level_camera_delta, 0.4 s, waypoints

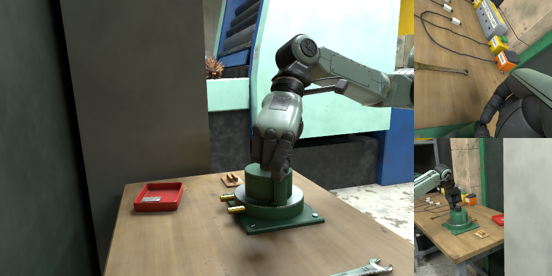R 129 196 513, -9 99 5, -48 0 -87, 0, tips 23 42 128, 25 69 131, 8 53 81, -14 50 72. Camera 1110, -1 21 98, 100 5 0

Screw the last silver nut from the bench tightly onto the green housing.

R499501501500539500500t500505498i501496497m500501499r500501499
